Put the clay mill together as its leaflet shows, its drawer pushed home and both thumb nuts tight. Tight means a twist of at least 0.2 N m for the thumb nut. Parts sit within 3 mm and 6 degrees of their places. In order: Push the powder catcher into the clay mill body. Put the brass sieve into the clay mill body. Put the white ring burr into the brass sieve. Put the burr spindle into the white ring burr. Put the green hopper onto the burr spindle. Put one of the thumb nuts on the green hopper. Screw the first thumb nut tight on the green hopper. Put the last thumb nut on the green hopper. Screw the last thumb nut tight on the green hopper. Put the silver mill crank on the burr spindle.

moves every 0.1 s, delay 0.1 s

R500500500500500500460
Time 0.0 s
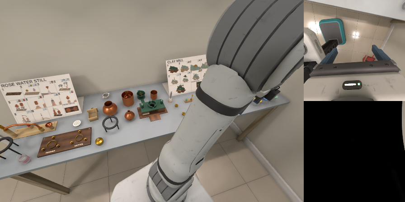C546 R607609348500600499586500551110e537518298

R492502503500497500460
R479505506500492500460
R464508511500487500460
R453511514500483500460
R447513516500481500460
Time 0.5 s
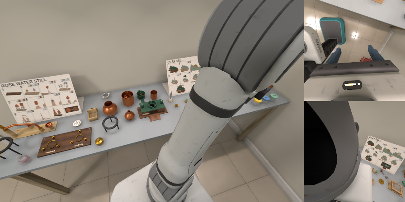C546 R594612352500600499577500564077e531517296

R446514517500480500461
R446513517500480501500
R446513517500479501500
R445513517501480501500
R445514516501480501500
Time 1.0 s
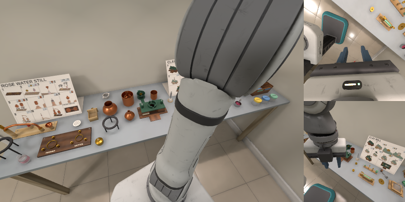C546 R570618360501600499552501585038e524516292

R446514517501480501500
R446514517500479501500
R445513517500480501500
R445513517500480501500
R445514517500480501500
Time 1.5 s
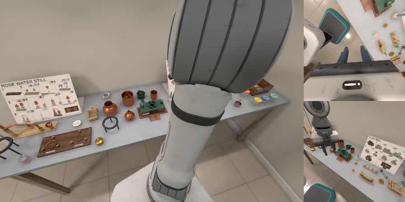C546 R539626368501600499516501599038e521516294

R445514518501480501500
R445514517501480501500
R445513517500480501500
R446513517500479501500
R445514518500479501500
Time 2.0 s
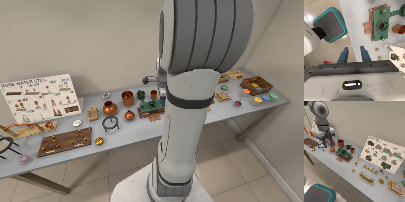C546 R512633377501600499480501598038e517518304

R445514518501480501500
R445514517500480501500
R446514518500480501500
R445514517500480501500
R445514518501480501500
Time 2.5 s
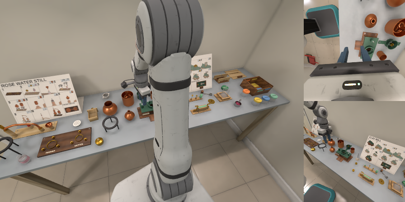C546 R484640385501600499447501585038e507522318

R445514517501480501500
R445514517500480501500
R445514517500480501500
R445514518500479501500
R446513518500479501500
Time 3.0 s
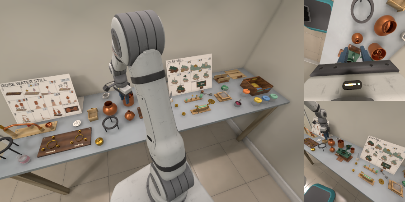C546 R457647393501600499420501560038e492531330

R446514518500480501500
R446514517501480501500
R445514517501480501500
R445514517500480501500
R446514517500480501500
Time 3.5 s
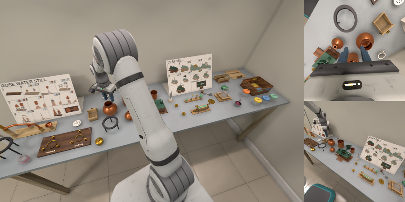C546 R432653401500600500405500532038e479541339

R446514517501480500500
R446513517501480500500
R446514517500480501500
R447515517500480501500
R448516516501480501500
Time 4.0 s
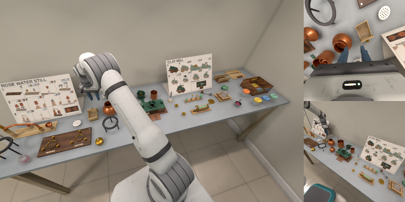C546 R404660409500600499400500497038e463561347

R456520513501480501500
R469527510500482501500
R483528506500485501500
R493524503501490501500
R498514501501494500500
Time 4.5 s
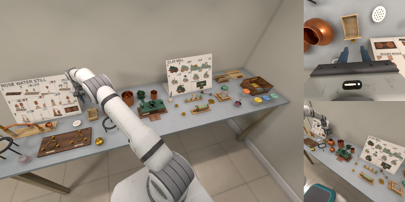C546 R387673414500600500406500465038e451587352

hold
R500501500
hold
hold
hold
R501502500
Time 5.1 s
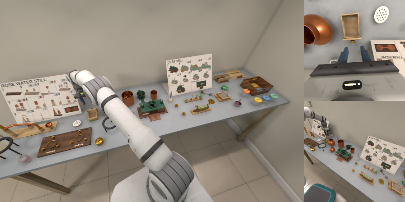C546 R387675414500600500407500463038e450588352

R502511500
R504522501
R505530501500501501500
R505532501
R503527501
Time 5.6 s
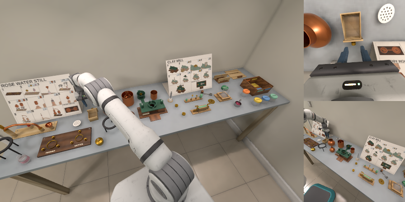C546 R389684415500600500407500464038e450592354

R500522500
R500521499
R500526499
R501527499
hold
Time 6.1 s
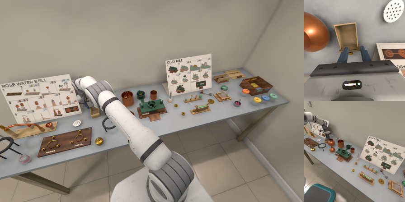C546 R388688417500600503407501464038e448595355

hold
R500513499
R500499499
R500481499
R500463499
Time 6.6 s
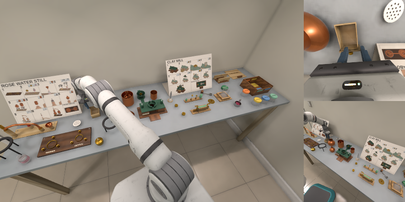C546 R389687415501600501407501464038e450592353

R500461499
R500474499
R500489500
hold
hold
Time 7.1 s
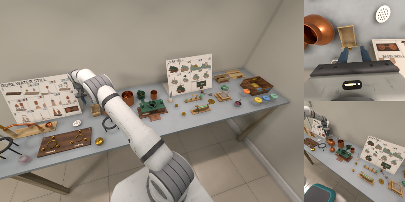C546 R389674415500600500407500464038e452585352

hold
hold
hold
R502510508500499500500
R503521517500497500500
R505532525500497499500
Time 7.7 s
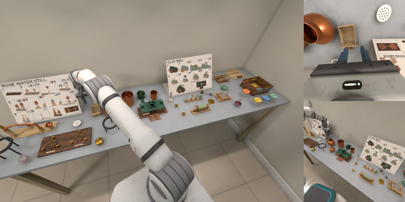C546 R390677418500600500407500463038e451590355

R505534525500497499500
R504531516500498500500
R501525507
R500519501
R500516500
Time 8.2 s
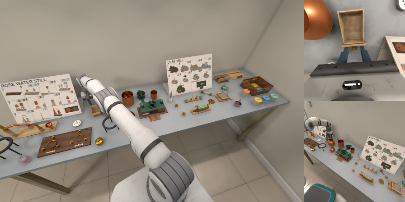C546 R391691425500600500408500460038e451608359

R500509500
R500503500
hold
hold
R500499500500500500470
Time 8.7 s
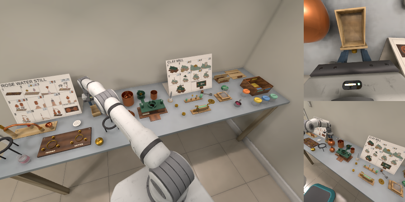C546 R391694425500600500408500460038e451611359

hold
hold
R500500500
hold
hold
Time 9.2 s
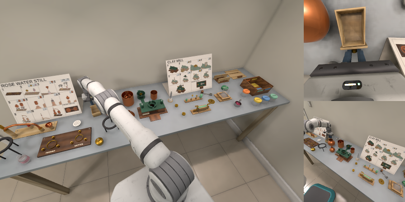C546 R391694425500600500408500460017e451611359

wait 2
R500486500500502500500
R500471500500506500500
R500453500500517500500
R502446499500527500500
R507444497499534500500
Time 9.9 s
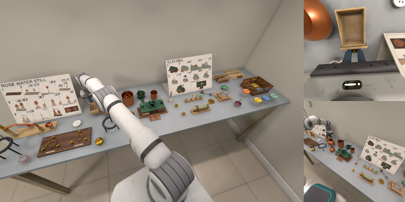C546 R391684425500600500405500470017e452603358

R515448494499537500500
R528459490499539499500
R540471486500540499500
R550485482500538499500
R554493480499536500500
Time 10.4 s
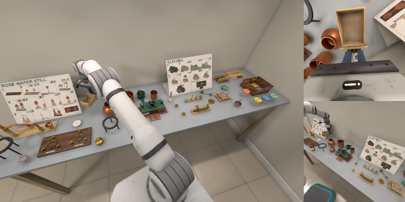C546 R404661421500600500409500541017e462569353

R555499479499534500500
R555500480499533500500
R555500480499533499500
R556500480499533499500
R555500480499533499500
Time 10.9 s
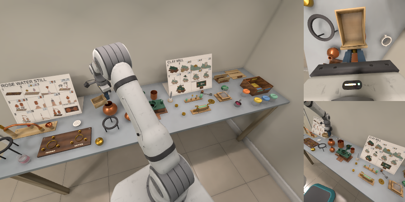C546 R432660411500600500448500585017e477549346

R555499480500533499500
R555500480500533500500
R555500480500532500500
R555500480499532500500
R555500480499533499500
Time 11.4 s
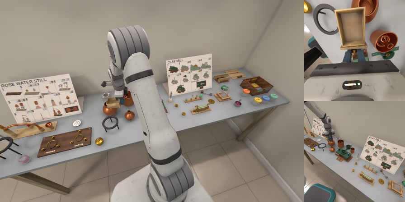C546 R457660402499600500498500600017e489539341

R555500480499533499500
R555500480500533499500
R555500480500533500500
R556500480500533500500
R556500480500532500500
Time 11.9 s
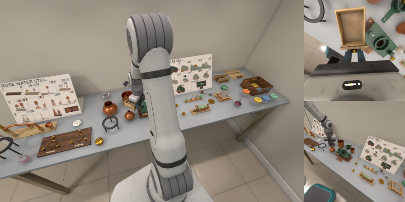C546 R488661390500600500558500581017e506529333

R554501481500532499500
R549505482499532499500
R542510485499531499500
R527514491500524500500
R512515496500515500500
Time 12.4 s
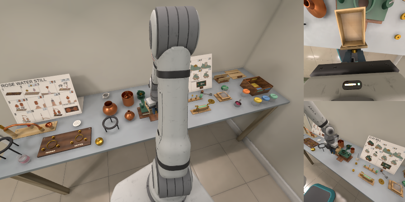C546 R512663382500600500593500538017e516527331

R502511499500507499500
hold
hold
hold
hold
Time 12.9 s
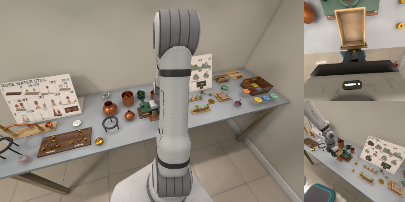C546 R514667381501600500596499529017e516529334

hold
hold
R500509499499500500500
R500521497498500500500
R500533496497500500500
R500539496497500499500
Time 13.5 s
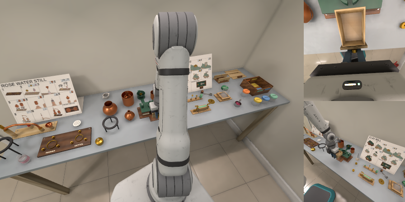C546 R514674380501600497596500529017e516533340

R500539497498500499500
R500535499498500499500
R500525499
R500516499499500500500
R500509500
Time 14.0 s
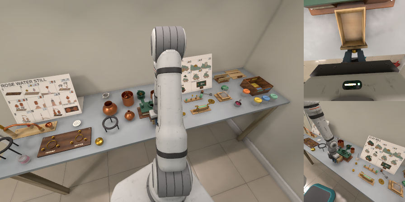C546 R514690379502600494596500529017e515543353

R500505502
R498502506
R497501510
R496500513
R496500515
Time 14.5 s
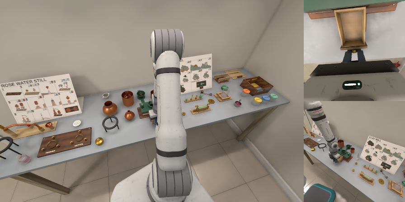C546 R513691383502600494596500529017e514545356

R494500520501500500500
R493501525503500501500
R492501527503500501500
R492501526503500501500
R494501520
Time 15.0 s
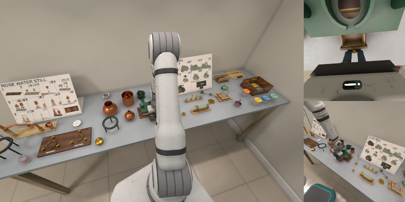C546 R509692395501600497596500529017e512549358

R496501513
R497500509501500500500
R497500508
R498500508501500501500
R498500507
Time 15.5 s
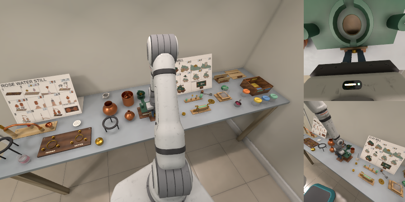C546 R508692400500600498596500529017e511550360

hold
hold
R500500500500500500500
hold
hold
hold
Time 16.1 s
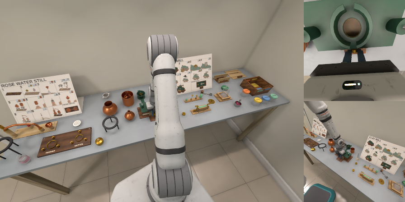C546 R507692401500600498596500529017e511551360

R500500500500500500514
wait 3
R500500500
hold
hold
R500488501501500500500
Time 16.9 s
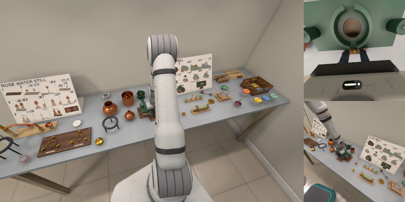C546 R507692401500600498596500529031e511551360

R499474502
R499459501
R500453500
R500452500501500500500
R500456500
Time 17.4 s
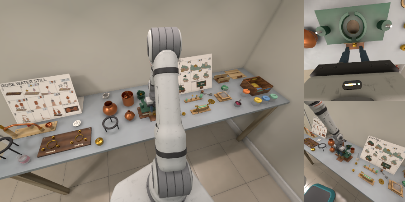C546 R507676401500600499596500529031e512539348

R500467500
R500479501500500501500
R500491501
R500497500
hold
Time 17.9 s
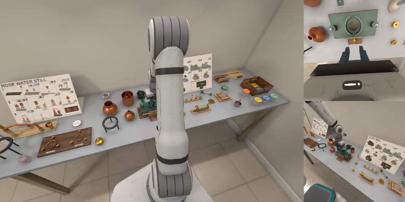C546 R507663402500600500596500529031e513534342

hold
B500500496
B500500484
B500500465
R502500500 B500500443
B500499425
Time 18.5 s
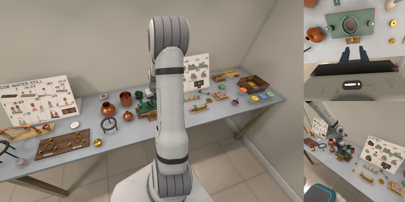C546 R507663401500600500596500529031e512534342

B501499412
R501500501 B501498406
B501497408
B501495416
B501494433
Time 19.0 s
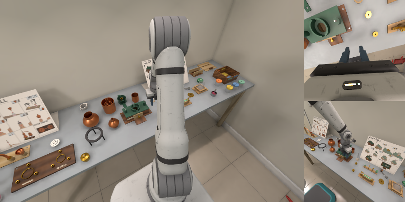C546 R508663402500600500596500529031e512534342

R499501500 B500493453
B503492474
B511491487
R498501501 B522491494
B532492503
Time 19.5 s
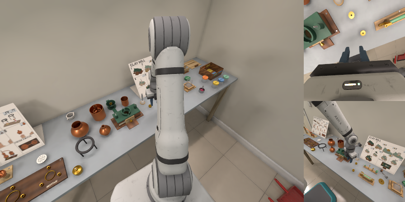C546 R507663402499600500596500529031e513534341

B539493513
B543494517
R501499500 B543494518
B540495519
B533495519
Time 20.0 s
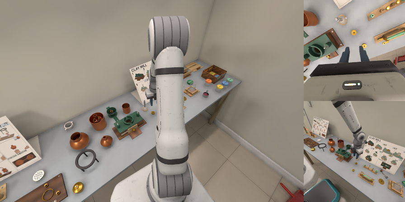C546 R507663401500600500596500529031e513534341

B524495519
B513496519
hold
hold
hold
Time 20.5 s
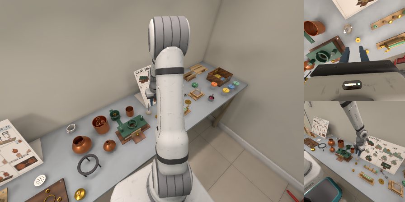C546 R507663402500600500596500529031e513534342

hold
hold
hold
hold
hold
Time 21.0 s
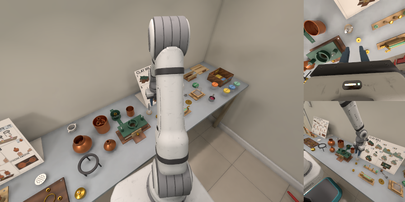C546 R507663401500600500596500529031e513534342

R512501506 B500500500
R525503513
R539505520
R546505525
R549505526
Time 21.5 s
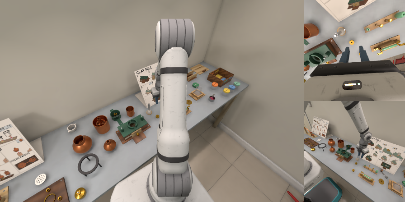C546 R521665409499600500596501529031e520537347

R550506527
R550506527
R551506526
R550506526
R550506526
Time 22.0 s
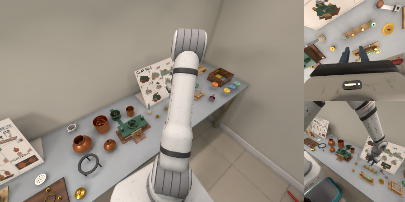C546 R546668422499600500596501529031e533547355

R550506527
R550506527
R550507526
R548509525
R539519521
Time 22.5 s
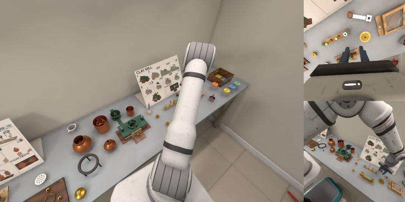C546 R569671435499600500596501529031e544558362

R528529515
R515529508
R506521503
R501510501501500499500
R499504500
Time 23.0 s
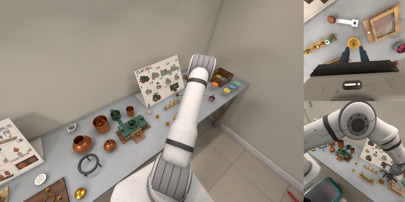C546 R579682440499600500596501529031e552572368

hold
hold
hold
hold
R499508498500505500500
R499516496500510500500
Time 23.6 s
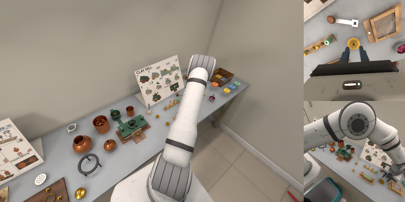C546 R579683440500600500596500528031e551573369

R498524495500512500500
R499525496500511500500
R499523497500507500500
R500518499
R500510500
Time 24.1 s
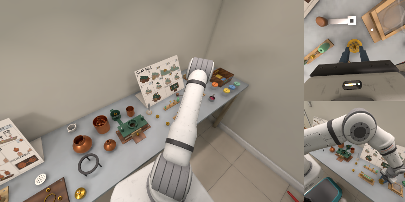C546 R578693438500600500599500512031e552577371

hold
hold
hold
hold
R500499500500500500470
hold
